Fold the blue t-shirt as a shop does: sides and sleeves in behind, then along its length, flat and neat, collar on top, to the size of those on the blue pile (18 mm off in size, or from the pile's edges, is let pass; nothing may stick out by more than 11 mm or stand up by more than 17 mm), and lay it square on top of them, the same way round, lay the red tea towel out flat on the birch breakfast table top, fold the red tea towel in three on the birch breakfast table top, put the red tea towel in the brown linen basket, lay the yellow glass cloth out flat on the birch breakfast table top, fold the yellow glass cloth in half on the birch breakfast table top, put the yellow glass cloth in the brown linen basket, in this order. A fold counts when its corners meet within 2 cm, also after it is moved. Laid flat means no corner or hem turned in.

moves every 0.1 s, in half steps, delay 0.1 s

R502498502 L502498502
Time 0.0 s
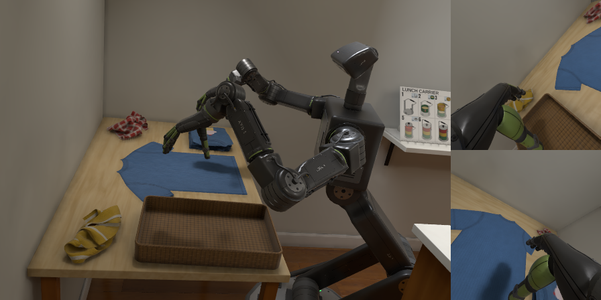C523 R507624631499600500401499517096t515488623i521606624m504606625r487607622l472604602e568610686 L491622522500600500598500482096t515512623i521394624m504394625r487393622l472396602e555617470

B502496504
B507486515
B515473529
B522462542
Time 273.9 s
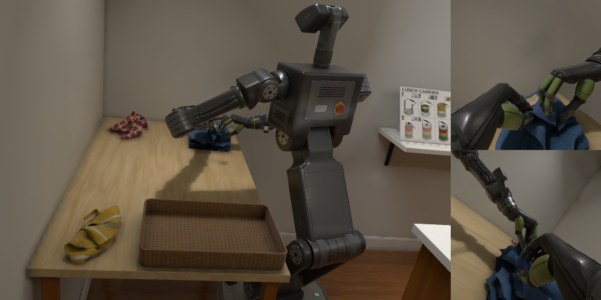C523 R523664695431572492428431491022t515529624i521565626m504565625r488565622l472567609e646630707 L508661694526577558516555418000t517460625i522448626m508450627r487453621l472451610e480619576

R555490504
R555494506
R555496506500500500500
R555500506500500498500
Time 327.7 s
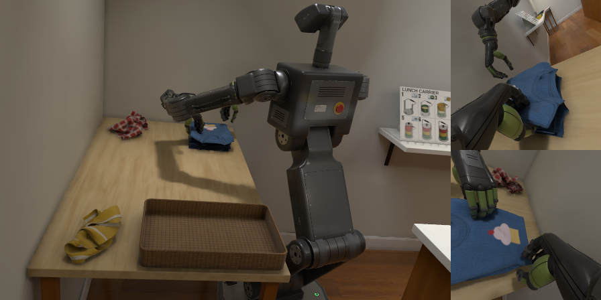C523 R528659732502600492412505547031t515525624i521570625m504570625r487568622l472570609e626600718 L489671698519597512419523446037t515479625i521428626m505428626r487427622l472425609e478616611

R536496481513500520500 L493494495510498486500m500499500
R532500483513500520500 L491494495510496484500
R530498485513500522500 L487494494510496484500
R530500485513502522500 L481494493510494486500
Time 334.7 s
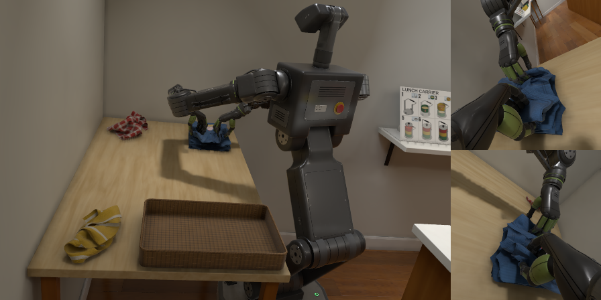C523 R523671701494600498401494510015t517542620i521568624m504574624r487573621l472575609e625617711 L491671698504600503413505452037t515477624i521426625m504426625r487429622l473427609e477613615

Rt499495502i500501500m500499500r500497500l500497500 Li500501500m500501500r500502500
Rt500496501r500497500
Rt500497501 Ll500501500
Ri500501501 Lm500501500r500501500
Rt500498501
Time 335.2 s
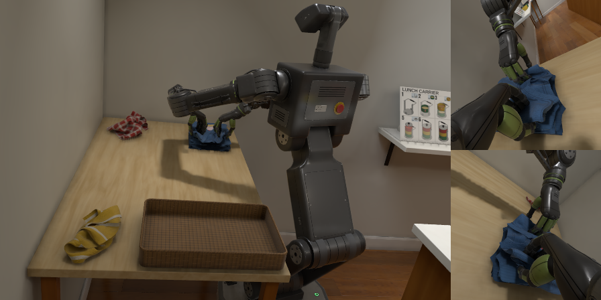C523 R523670701494600498401494510025t515531624i521568625m504573625r487567622l472569609e625617711 L491671698504600503413505452035t515477624i521427625m504428625r487433622l473431609e477613615

Ri500501500 Ll500501500
Rr500499500l500499500
Ri500501500
Rm500499501 L502496500498500502500
R506500499 L502496500497500505500
R508500499 L504496499497502507500
R510500499r500499500 L506496499497500508500
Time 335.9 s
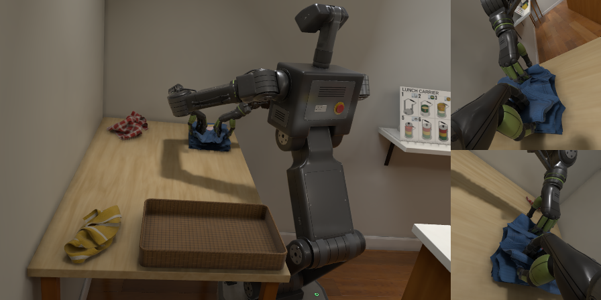C523 R523670701494600498401494510026t515530624i521569625m504573625r487567622l472568609e626617712 L491671698503600502413503452034t515477624i521427625m504429625r487433622l473431609e477613615

R512500498 L504494499495500509500
R512500498 L504494499493500509500
R512500496 L504494501494500511500
R512498496 L504496499496500511500
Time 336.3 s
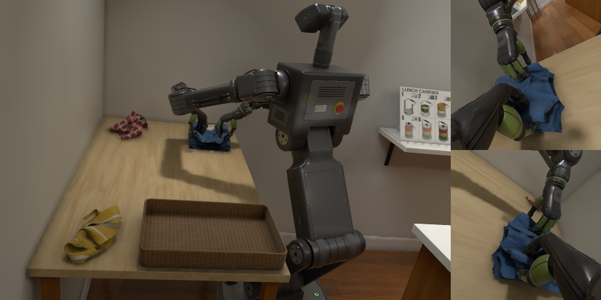C523 R525671701494600498401494510027t515530624i521570625m504573626r487567622l472568609e627617712 L491670698497600498412496452034t515477624i521427625m504429625r487433622l473431609e477612616

R512498498 L502494500495500509500
R510498499 L502494500495500509500
R510500499r500499500l500499500 L502496500496500511500
R510498499 L502496498496500511500
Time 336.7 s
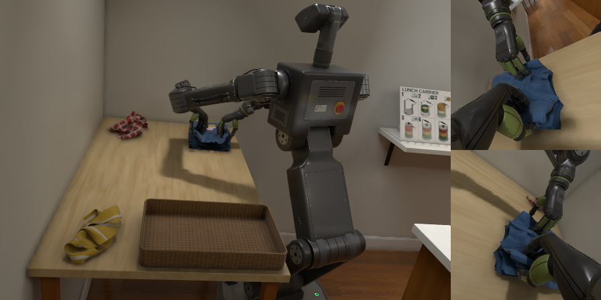C523 R526671700494600498401494510026t515530624i521570625m504573626r487566622l472568609e629617712 L491670698490599494413488452034t515477624i521427625m504429625r487433622l473431609e477611618

R510498499 L495496493497500507500
R510498499 L484496488
R510498497 L480498485
R510498497 L482498486
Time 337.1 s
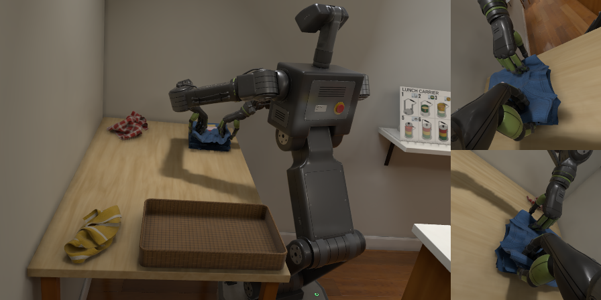C523 R528671700494600498401494510026t515530624i521570625m504573626r487566622l472568609e630617713 L490669697485599492414483453034t515477624i521427625m504429625r487433622l473431609e476610618

R508500499 L486498490
R508500499 L491496493
R506498499 L495498497t500507500i500494500m500493500r500490500l500488500
L500498498i500493500
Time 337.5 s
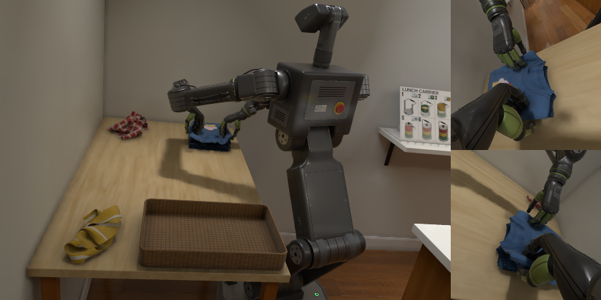C523 R529671700494600498401494510027t515530624i521570625m504573626r487566622l472567609e631617713 L486669695485599492414483453034t515477624i521427625m504429625r487433622l473431609e476609616

Lr500490499
Li500496500
Lr500498500
hold
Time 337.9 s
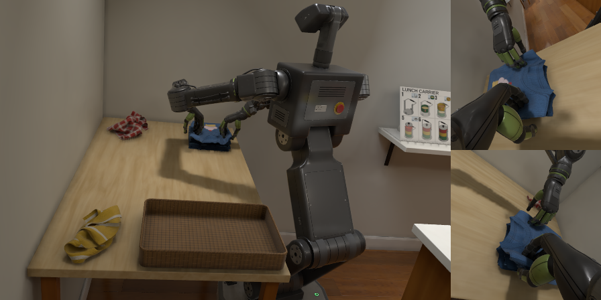C523 R529671700494600498401494510027t515530624i521570625m504573626r487566622l472567609e632617713 L485669695485599492414483453047t515483624i521421625m504422625r487423622l472420609e476609616

hold
Li501500500
hold
Li500501500
Li500501500
hold
Li500501500
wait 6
Li500501500
hold
hold
Li499501500
hold
hold
hold
hold
hold
Li501500500
hold
Li501499500
hold
hold
hold
hold
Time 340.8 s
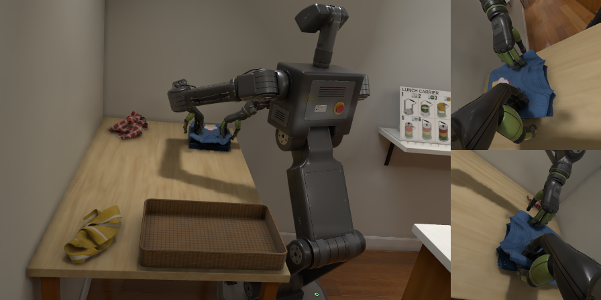C523 R529671700494600498401494510027t515530624i521570625m504573626r487566622l472567609e632617713 L485669695485599492414483453047t515484624i521422625m504422625r487422622l472420609e476609616

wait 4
Li499500500
hold
hold
L502496500
R506490499t500499500m500499500 L500488498
R510478501t500497500i500499500m500498500r500501500l501502500 L495476497
R510464501t500495500m500497500r500503500l501503500 L493464497i501500500
R510458503m500497500l500504500 L493458497500500498500
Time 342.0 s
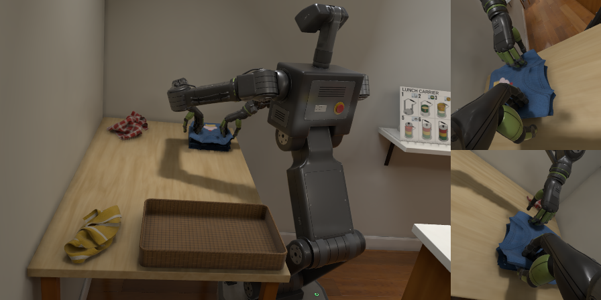C523 R530669700494600498401494510027t515529624i521570625m504572626r487566622l472568609e632616713 L485667694485599492414483453047t515484624i520422625m504422625r487422622l472420609e475608616

R513460506501504506500 L492464497503498493500
R518468512501508510500 L487474496506496489500
R518476514504508512500 L487484496508496487500
R518482515504508514500 L488488498508498487500e497494492
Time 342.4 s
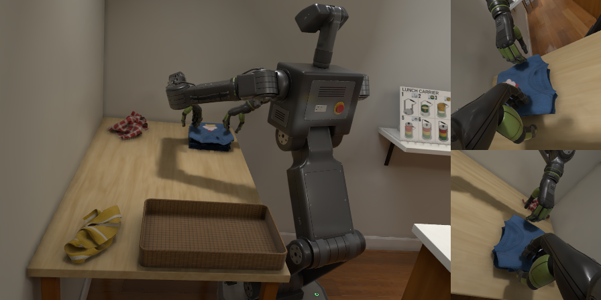C523 R532661702490600498401491512029t515525624i521569625m504569626r487569622l472571609e636614715 L482661694489599494414488451047t515484624i521422625m504422625r487422622l472420609e474606614

R520488515502510514500 L488490498508498487500e497496496
R520492515502510514500 L488492498508496487500
R518496515504508512500 L489494496508496487500
R518498515506508511500 L489494496510496486500
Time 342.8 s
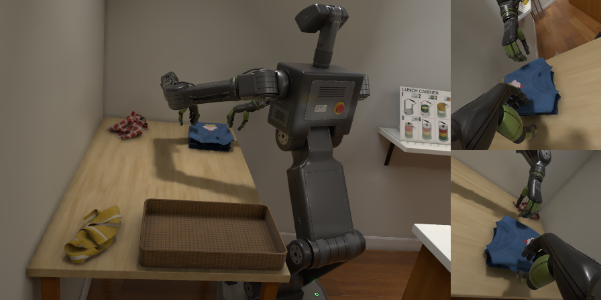C523 R535658705482598501403482518029t515525624i521569625m504569626r487569622l472572609e644616715 L480659694499600499414499449047t515484624i521422625m504422625r487422622l472420609e474606612

R518498515504508514500 L487492496510498486500
R520498515504508514500 L487492496508498487500
R521500517504508514500 L489494496508496487500
R521500517504508514500 L489494496508496487500
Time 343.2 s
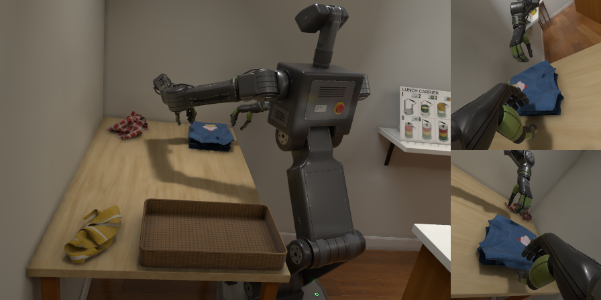C523 R539658709472596506407471524029t515525624i521569625m504569626r487569622l472572609e651620713 L477658694510599507416512447047t515484624i521422625m504422625r487422622l472420609e474607610

R518500515506508513500 L487494496508496487500
R518500515506510511500 L487494496508496487500
R518500515504508512500 L488496498510496488500
R516498516504508514500 L488496498510496488500
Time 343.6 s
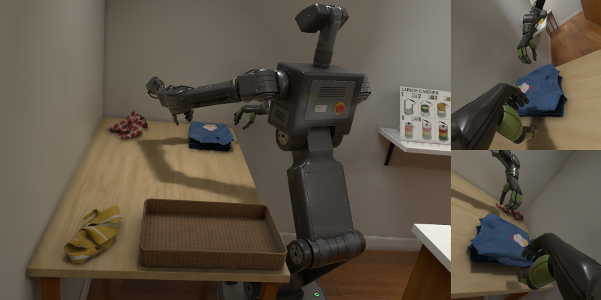C523 R542658713464592512412462528029t515525624i521569625m504569626r487569622l472572609e658624710 L474657693520597513419524446047t515484624i521422625m504422625r487422622l472420609e474609609

R514498514504506514500e522554456 L489496496508496487500
R516500516506508513500e520578430 L489496496508496487500
R518504515506508511500e514572429 L489496496509496491500
R516502516505506509500e508554442 L492496497507498493500
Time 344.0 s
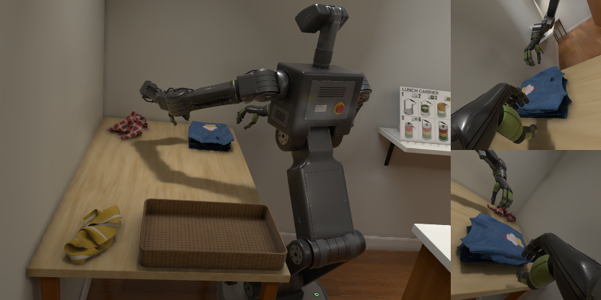C523 R545658717456588517418453532029t515525624i521569625m504569626r487569622l472572609e663634700 L471657693529593521424536445047t515484624i521422625m504422625r487422622l472420609e475611610

R512502512503506508500e504536459 L495498497505498493500
R507500507503504506500e500520474 L498498500503498495500
Re500510488
hold
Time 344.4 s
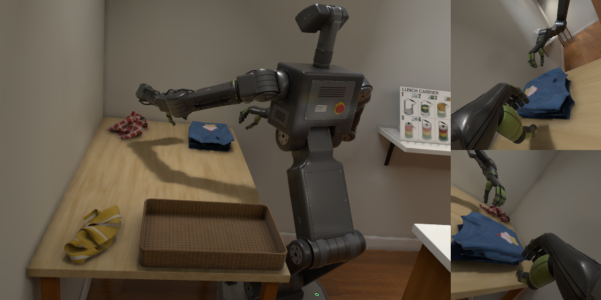C523 R547659720451585521422447533029t515525624i521569625m504569626r487569622l472572609e665643691 L469656693533591525427542446047t515484624i521422625m504422625r487422622l472420609e475612610

L504496497500500500500
R504498499
Ri500501500
Rt515506500i501511501m500505501r500501500 L502498500
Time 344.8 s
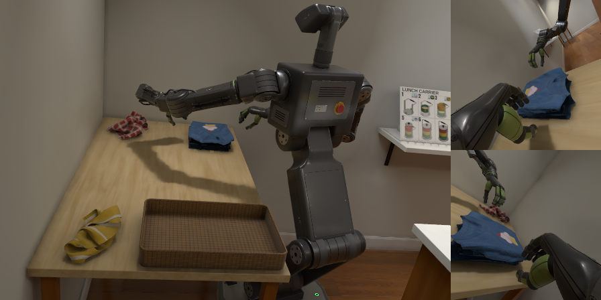C523 R547659720451585521422447533029t515525624i521569625m504569626r487569622l472572609e665643691 L469656693533591525427542446047t515484624i521422625m504422625r487422622l472420609e475612610

Rt539524492i502536497m500525504r499512502l499504500
Rt550543477i504555486m500557496r498534501l495518497
Rt538558462i505560473m500570482r496559488l491533490
Rt505560454i504538477m500556475r496557479l490542481
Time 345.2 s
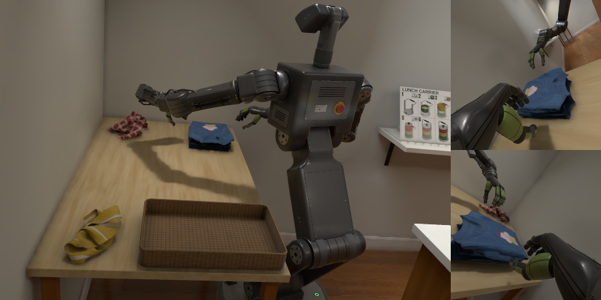C523 R547659720451585521422447533036t541536623i522591626m504583629r487576623l472574609e665643691 L469656693533591525427542446047t515484624i521422625m504422625r487422622l472420609e475612610

Rt487542468i502517487m500526484l494530483
Rt488519486i501508492m500510491r499515488
Rt493507495m500506494r500509491l499507493
Rt498502499l498505494 L504496499t500495500i500505500m500504500r500505500l500506500
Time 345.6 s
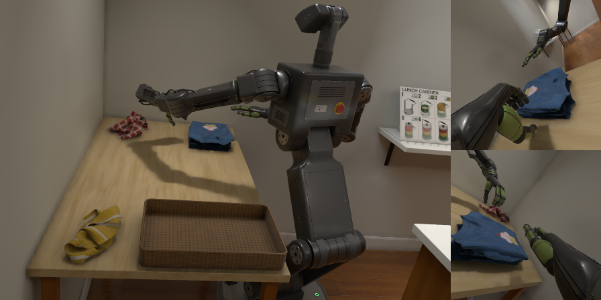C523 R547659720451585521422447533027t558602575i527640601m504648607r482638604l462617591e665643691 L469656693533591525427542446047t515484624i521422625m504422625r487422622l472420609e475612610

R512498498500498498500t498501500r500505495 L513496504498500502500
R522498497499496496500 L525494508495502507500i500505500m500504500r500505500l500506500
R534500495499492496500l500501499 L539492515492504511500t500496500i500504500m500504500r500504500l500503500
R540500494497488494500t499500500 L547490517490504514500t500497500m500504500l500502500
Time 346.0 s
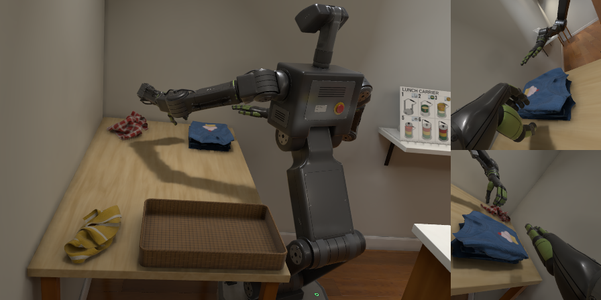C523 R549659720452586520421448532030t556604575i527644597m504653602r483645597l460622585e667642692 L471656694532592524426539445039t515480624i521427625m504426625r487426622l472425609e475612610

R542504496497488492500 L551492519490502516500t500494499i500504499m500501500
R540506494499488492500 L549494519490502516500t500498500i500501500m500502500e496488503
R533508491499488492500 L549494519490502514500t500491498i499505499e497486508
R527510490499488492500 L549494517490502514500t500502500i500498500m500499500
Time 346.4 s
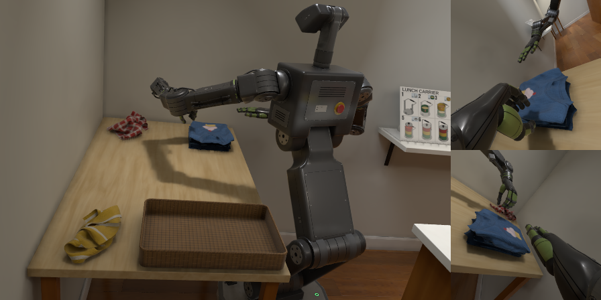C523 R556660719455588516416452527030t555604575i527644597m504653602r482645597l460623585e675634696 L480655697523596517422529445031t515476624i521431625m504429625r487429622l472427609e475610610

R519512489499488490500 L549496515490500516500t500493499i500503500m500502500
R512516488499488490500e503468524 L546498513490500516500t500504501i500498501m500501500
R510520486499488490500e500466526 L542498512490500514500
R508526487501490490500e496468525 L540498512490500514500i500498500
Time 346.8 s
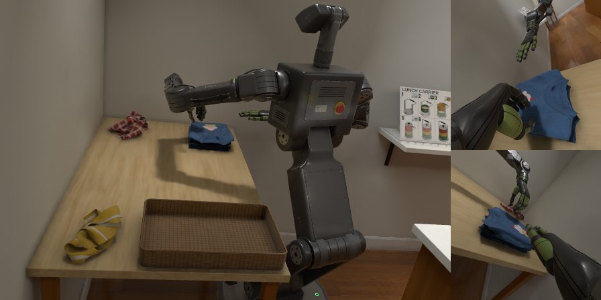C523 R561663716460591511411458519030t555604575i527644597m504653602r482645597l460623585e678628700 L490655701512599509419515444027t515472623i521432625m504430625r487429622l472427609e474608612

R506530487501490490500e491472524 L538500511490500516500
R506532487501488490500e487476524 L538500509490500516500
R506536485501490490500e485478522 L542500510490500514500
R504538485501490492500e483480521 L546502509490500514500
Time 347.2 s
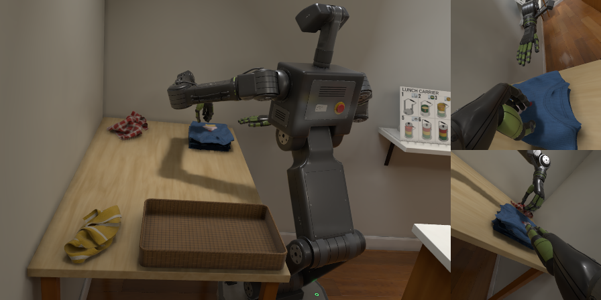C523 R563670713467594508407466511030t555604575i527644597m504653602r482645597l460623585e677622705 L498656703500600500418500443030t515476624i521430625m504430625r487429622l472427609e475606617

R502538488501492494500e480484517 L548502509492500511500
R503538490501494494500e480490515 L552506507495500509500
R495530493501496496500e477496511 L547504505499500504500
R487520494 L539506502
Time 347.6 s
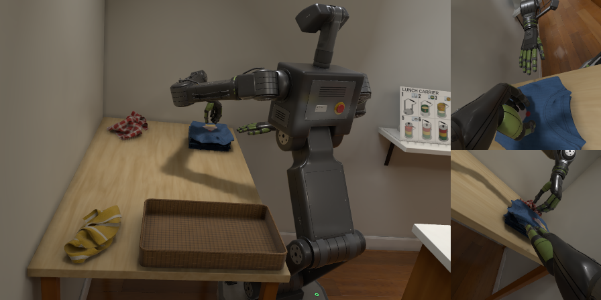C523 R564679711472596507404471505030t555604575i527644597m504653602r482645597l460623585e673618708 L508657705492599494418490443031t515476624i521430625m504430625r487429622l472427609e477606623

R483510494 L529504502
R487506496 L520502501
R493500497 L510500501
L506498499
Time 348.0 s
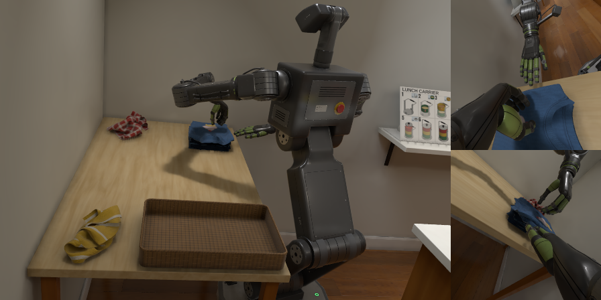C523 R561683710472596507404472504030t555604575i527644597m504653602r482645597l460623585e669620709 L514658706491599494418489443031t515476624i521430625m504430625r487429622l472427609e478607625

hold
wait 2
L500498498
L498498498
L496498499
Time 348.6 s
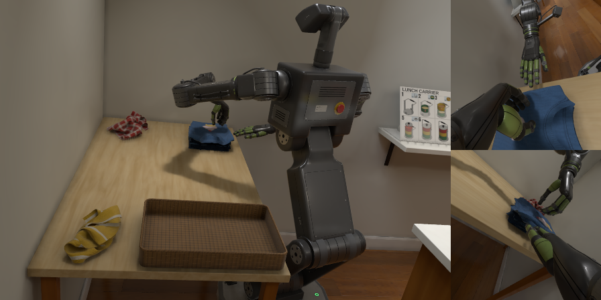C523 R560683710472596507404472504030t555604575i527644597m504653602r482645597l460623585e669620709 L515658706491599494418489443031t515476624i521430625m504430625r487429622l472427609e478607625

L498498498
hold
L502498498
hold
R500500498
R500502498
